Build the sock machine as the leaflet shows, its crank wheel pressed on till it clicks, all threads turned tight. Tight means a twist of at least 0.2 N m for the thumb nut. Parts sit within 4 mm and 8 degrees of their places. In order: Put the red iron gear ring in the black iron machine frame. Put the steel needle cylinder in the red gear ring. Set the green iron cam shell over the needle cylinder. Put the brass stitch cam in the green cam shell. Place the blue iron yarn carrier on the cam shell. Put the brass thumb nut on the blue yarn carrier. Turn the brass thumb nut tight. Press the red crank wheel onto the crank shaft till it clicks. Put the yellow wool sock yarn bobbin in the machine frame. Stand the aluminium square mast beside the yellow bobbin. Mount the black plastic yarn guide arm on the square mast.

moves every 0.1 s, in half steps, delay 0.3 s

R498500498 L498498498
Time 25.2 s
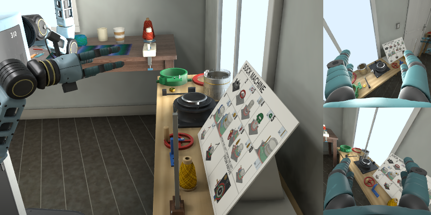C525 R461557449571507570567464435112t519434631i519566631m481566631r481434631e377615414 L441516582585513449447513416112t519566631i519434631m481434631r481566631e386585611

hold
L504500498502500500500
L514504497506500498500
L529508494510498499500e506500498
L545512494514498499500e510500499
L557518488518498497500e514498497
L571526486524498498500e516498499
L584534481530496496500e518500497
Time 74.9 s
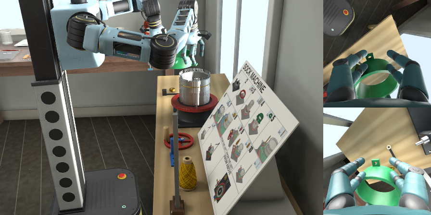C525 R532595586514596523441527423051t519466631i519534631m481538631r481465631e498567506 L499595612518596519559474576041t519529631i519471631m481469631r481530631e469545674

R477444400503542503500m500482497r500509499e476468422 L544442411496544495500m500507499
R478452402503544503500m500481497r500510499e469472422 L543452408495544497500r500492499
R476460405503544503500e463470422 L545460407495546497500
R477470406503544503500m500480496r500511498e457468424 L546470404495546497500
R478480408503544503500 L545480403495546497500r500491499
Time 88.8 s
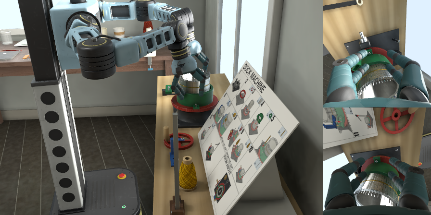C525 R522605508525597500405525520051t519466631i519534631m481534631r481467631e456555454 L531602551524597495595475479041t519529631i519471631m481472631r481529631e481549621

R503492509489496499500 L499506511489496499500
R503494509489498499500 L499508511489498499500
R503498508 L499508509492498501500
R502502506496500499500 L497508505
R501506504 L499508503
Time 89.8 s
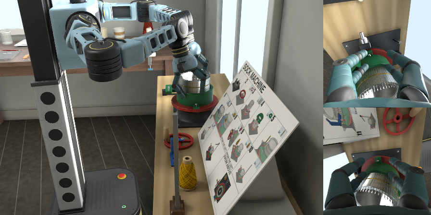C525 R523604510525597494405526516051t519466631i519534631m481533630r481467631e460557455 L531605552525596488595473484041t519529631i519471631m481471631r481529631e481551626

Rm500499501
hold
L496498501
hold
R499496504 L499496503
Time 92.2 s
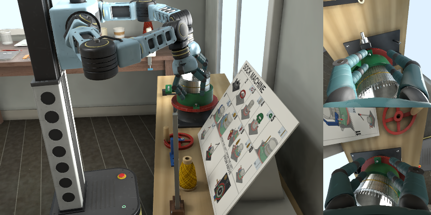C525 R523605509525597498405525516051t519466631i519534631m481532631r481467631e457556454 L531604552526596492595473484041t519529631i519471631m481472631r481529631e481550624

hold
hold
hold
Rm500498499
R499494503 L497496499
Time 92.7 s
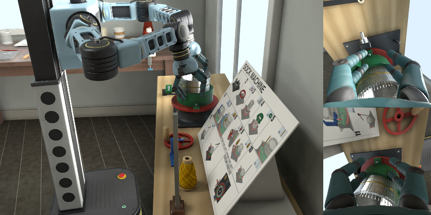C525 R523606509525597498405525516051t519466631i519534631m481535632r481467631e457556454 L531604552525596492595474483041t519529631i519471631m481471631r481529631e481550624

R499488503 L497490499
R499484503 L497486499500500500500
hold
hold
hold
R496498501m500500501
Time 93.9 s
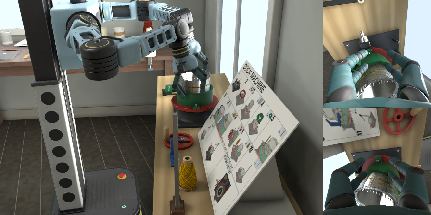C525 R523604509525597498405525517051t519466631i519534631m481534631r481467631e457556454 L531602551525596492595474483041t519529631i519471631m481470632r481529631e481549623

R485506501503510503500 L499504498503510501500
R487506500 L500506500
R492508501501504502500 L500508500501504502500
R496508501 L500510500
R498508501500502500500 L500512500
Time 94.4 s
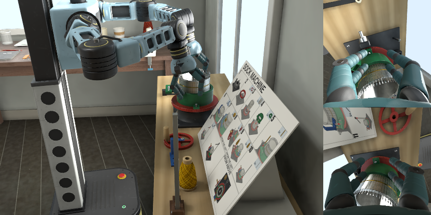C525 R521605509524597497406524523051t519466631i519534631m481534631r481467631e456555454 L531603550523597491594475477041t519529631i519471631m481471631r481529631e481550621

R500498500500500500500 L501500502m500499500
L501498502
hold
R499496503 Lm500498501
hold
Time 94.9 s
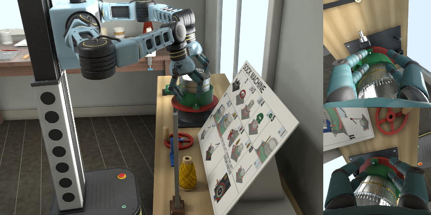C525 R520606508524597497406524524051t519466631i519534631m481534631r481467631e456556454 L531604550522597491594477476041t519529631i519471631m481472630r481529631e481550621

hold
R497492503 L498494501
R497488503 L498490501
R497488503 L496488501
Lm500500499
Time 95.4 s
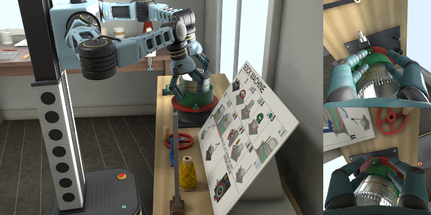C525 R521605508524597497406524524051t519466631i519534631m481534631r481467631e456556454 L532603550522597491594476476041t519529631i519471631m481471631r481529631e481550621

R498496501 Lm500501500
hold
hold
R500478481501496497500 L503486527497498499500
R499462458500490494500t500506500i500494500m500494500r500506500 L507474552497500497500t500495500i500505500m500505500r500495500
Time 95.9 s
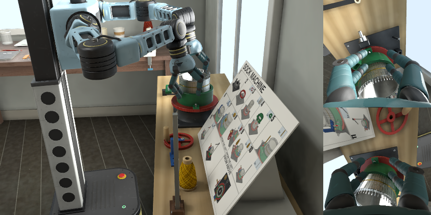C525 R520604508524597497406523524051t519466631i519534631m481534631r481467631e456555454 L532602550522597491594476476041t519529631i519471631m481471631r481529631e481549621

R492462427495476491500t500512500i500488500m500488500r500511500 L509468571502514493500
R481478407488462489500t500503500i500498500m500498500r500502500 L507474571507532489500t500495500i500505500m500506500
R472498385482448489500t500512497i500481495m500481495r500519495 L506484561515550487500t500499500i500502500m500502500r500499500
R465512370475438487500t500504500i500495500m500496500r500504500 L505490553519558487500t500491497i500513496m500513496r500487496
R460518362472434486500m500496500r500503500 L506494549521562487500t500498500i500502500m500502500r500497500
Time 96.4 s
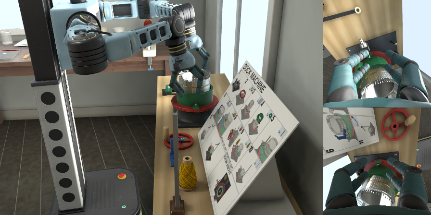C525 R520599499528596498405528513036t519474631i519527631m481527631r481473631e446548451 L533598559525596490591473470032t519524631i519475631m481475631r481525631e482547631

R459522358470432487500t500512497i500484495m500484495r500516495e384440518 L505494547521562487500t500492498i500512496m500512496r500489497
R459522358470432487500t500499500i500502501m500501501r500499501e400456523 L506496549521562487500t500503501i500497501m500496501r500504501
R459522360468430487500e413472523 L506496549521562487500m500496501r500504501
R459522358468430487500t500493502r500491503e429484522 L505496547523562486500i500494502r500505502
R457522358468430486500e439500518 L505494547520564485500
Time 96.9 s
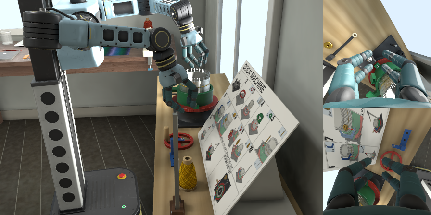C525 R513603471538593496413534464012t519485629i519513629m481513628r481487628e421534452 L535596570531595491567472431017t519517630i519484629m481485629r481516629e481545641

R457524358468432486500e451516512 L505494547520564485500
R457526358466432486500e461536505 L505494547521562487500
R459530360464432487500e472550499 L505496547521562487500
R459534360462434487500e483568493 L505496547521562487500
R461538363459436486500 L505496547520564485500
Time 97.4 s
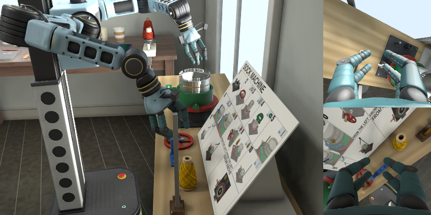C525 R505608441548588498445529421028t519478631i519522631m481521631r481478631e407534456 L536595579536593490526480406027t519522631i519479631m481479631r481521631e479544651

R462540369459438486500 L505494547520562485500
R466534387465448489500 L505494545519558487500
R473528412472458491500 L505496539518550490500
R485516448482474496500 L503498527513534494500
R492506475489488497500
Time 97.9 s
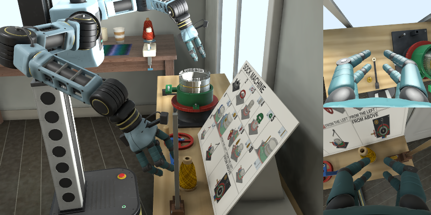C525 R497616412557582500488508401028t519478631i519522631m481522631r481478631e405549454 L538594588541590487481494402027t519522631i519479631m481479631r481521631e476543661

hold
hold
hold
R510520499498498501500
R522542497 L498498501
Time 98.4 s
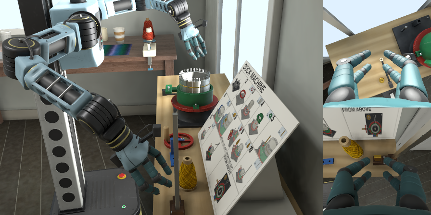C525 R496618405559581500499500400028t519478631i519522631m481522631r481478631e407553454 L539594592541590485466500406027t519522631i519479631m481479631r481521631e475543664

R527552497
R520544497
R509526501
hold
hold
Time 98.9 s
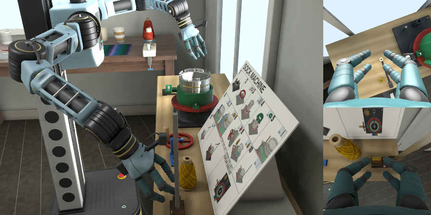C525 R500625405559581500500500400028t519478631i519522631m481522631r481478631e412556452 L539594591541590485466500406027t519522631i519479631m481479631r481521631e475543664

Rt500505500i500495500m500496500r500505500
hold
Rt500505500i500495500m500495500r500505500
Rt500505500i500495500m500495500r500505500
Rt500505500i500495500m500496500r500505500
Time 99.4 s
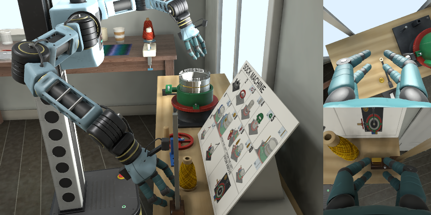C525 R500627405559581500500499400022t519481631i519519631m481519631r481481631e413556452 L539594592541590485466500406027t519522631i519479631m481479631r481521631e475543664

Rt500500499i500499500m500496500r500505500
R498498501t500499499m500496500r500505500
Rm500496500r500505500
Rm500496500r500505500
Rm500496500r500505500
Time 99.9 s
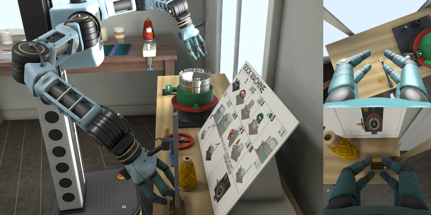C525 R500627405559581500500499400018t519483631i519517632m481513631r481488631e413556452 L539594592541590485466500406027t519522631i519479631m481479631r481521631e475543664

Rm500496500r500505500
Rm500495500
Rm500495500
Rt500503499i500493498m500495498r500505497
Rt500509497i500484494m500488493r500514493
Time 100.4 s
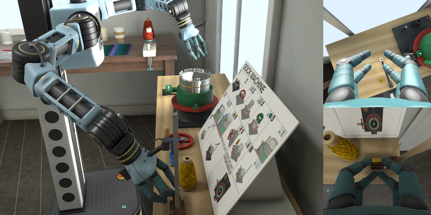C525 R500627405559581500500499400018t519482631i519517632m481508631r481494631e413556452 L539594592541590485466500406027t519522631i519479631m481479631r481521631e475543664

Rt500514494i500477489m500481488r500521487
Rt500515494i500478489m500480488r500522487
hold
hold
R499474503
R500450506
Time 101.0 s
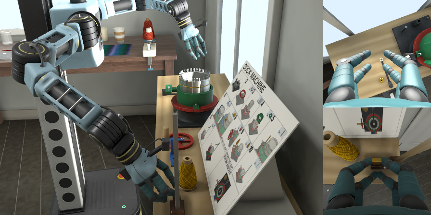C525 R500627405559581500500499400014t519484630i519514631m481506630r481496630e413556452 L539594591541590485466500406027t519522631i519479631m481479631r481521631e475543664

R505428521500502500500
R511420540500506500500e473468507
R521408569500512500500
R528398590501516502500
R536390606501520502500
R538388612503520501500e487440513
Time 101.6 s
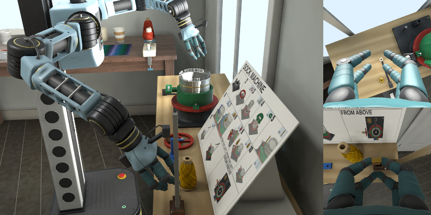C525 R501616408558581498498499400014t519484630i519514631m481506630r481496630e408550453 L539594592541590486466500406027t519522631i519479631m481479631r481521631e475543664

R538388614503520501500
R538388614503520501500
R537390616501520502500
R538394620503522501500
R536400625503522501500e539478491
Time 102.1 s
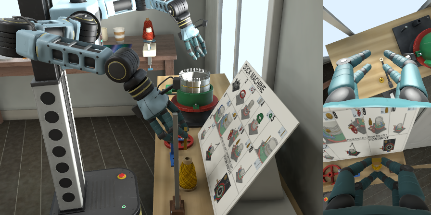C525 R509594430556582490484499401014t519484630i519514631m481506630r481496630e405537456 L539594592541590485466500406027t519522631i519479631m481479631r481521631e475543664

R533408628503524501500e552488485
R530414633500524500500e573496480
R527422638500526500500
R527428645500526500500
R526438645500526500500
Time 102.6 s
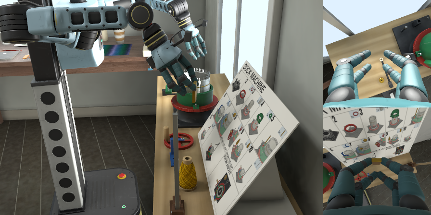C525 R516573455552583482468499405014t519484630i519514631m481506630r481496630e413531455 L539594592541590486466500406027t519522631i519479631m481479631r481521631e475543664

R519454618501522497500
R512472585503516497500
R505484558504512499500e639614517
R502486550502510499500e613578528 Le499500498
R502486550500510500500e583524527 Le499500498
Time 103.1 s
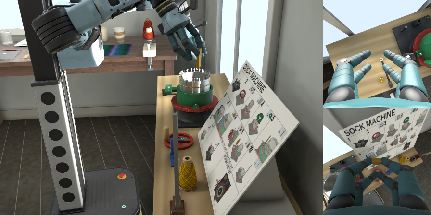C525 R522560482548583472452498412014t519484630i519514631m481506630r481496630e443542451 L539594592541590486466500406027t519522631i519479631m481479631r481521631e475543664

R505484553498508501500e556478521 Le499500498
R505484559498510501500e543452521
R504484568500512500500e545436527
R505484577499514498500e550428536
R505482585499516498500e553420545
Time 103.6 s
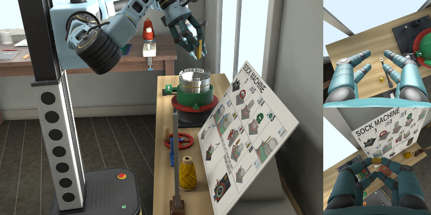C525 R523557492547583469446499416014t519484630i519514631m481506630r481496630e460548455 L539594592541590486466500406027t519522631i519479631m481479631r481521631e475542664

R508478605499520498500e565408567
R509476628499524498500e576396595
R510478649497526499500e577388622
R507484658497528499500e563382643
R497510655499528498500e541390649
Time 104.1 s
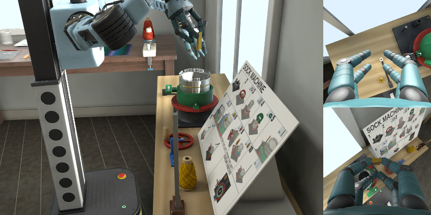C525 R525554510543582464436499423014t519484630i519514631m481506630r481496630e473531467 L539594591541590486466500406027t519522631i519479631m481479631r481521631e475542664

R488540645499526496500e521402649
R475580614501520496500e507428626
R463614580501514497500e510464594
R456636544e521502556
R450648521e533526535
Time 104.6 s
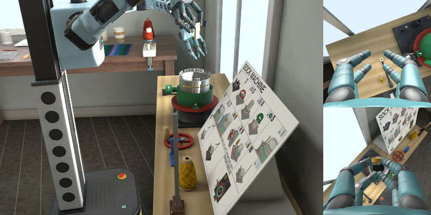C525 R525556541536581453422498437014t519484630i519514631m481506630r481496630e481509496 L539594592541590485466500406027t519522631i519479631m481479631r481521631e475542664

R452646508503500501500e542546524
R453636505e543552521
R463614504
R473588503
R485554501
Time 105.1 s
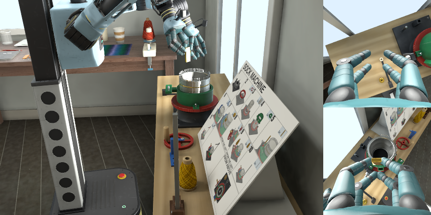C525 R517584549534580452419499441014t519484630i519514631m481506630r481496630e487513506 L539594592541590485466500406027t519522631i519479631m481479631r481521631e475542664

hold
hold
hold
hold
hold
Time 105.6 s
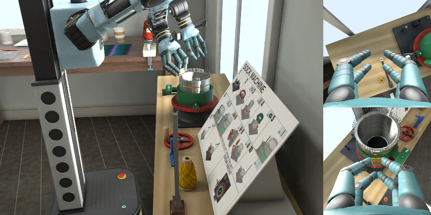C525 R513599549534581452419499441014t519484630i519514631m481506630r481496630e491518508 L539594592541590485466500406027t519522631i519479631m481479631r481521631e475542664

hold
hold
R499498498
hold
hold
R498500501
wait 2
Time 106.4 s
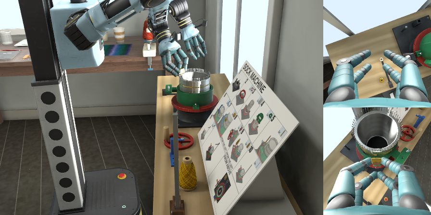C525 R513599549534581452419499441014t519484630i519514631m481506630r481496630e491518508 L539594592541590485466500406027t519522631i519479631m481479631r481521631e475542664

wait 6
R499502498497500503500
R499506496496502506500
R499510496494502506500
R499510496
R497508499497500503500
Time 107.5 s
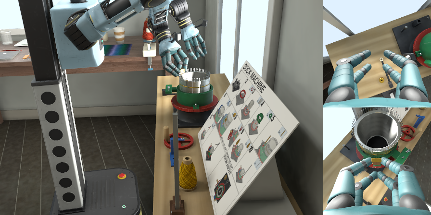C525 R513599549533581451419498441014t519484630i519514631m481506630r481496630e491518508 L539594592541590485466500406027t519522631i519479631m481479631r481521631e475542664

R498506501
R498508501
R498510501
R497512499
R497512499
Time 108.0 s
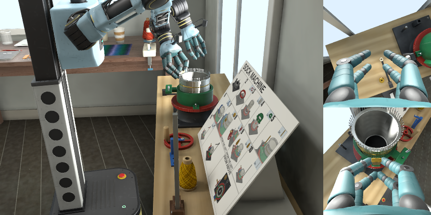C525 R513601548531581449419494442014t519484630i519514631m481506630r481496630e492519510 L539594592541590485466500406027t519522631i519479631m481479631r481521631e475542664

R497512499
R498512501
R498512501
R498512501
R498512501
